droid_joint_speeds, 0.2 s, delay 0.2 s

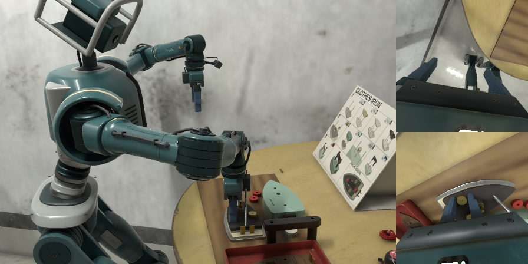R joints 93 46 -110 117 84 -74 -98, 387 -174 830, 0 0 -100, 19 98 0, 28. L joints 97 73 -77 126 -77 105 -126, 340 297 1008, 0 1 -100, 0 -100 -1, 110. Torso joints 343. Base. Camera 203 -1235 1467, 9 93 -35, 99 -10 -4

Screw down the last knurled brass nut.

[-0.01, 0.00, 0.02, 0.00, -0.01, -0.01, 0.27, 1.00, 0.00, 0.00, 0.00, 0.00, 0.00, 0.00, 0.00, 0.00, 0.000, 0.000, 0.000, 0.00]
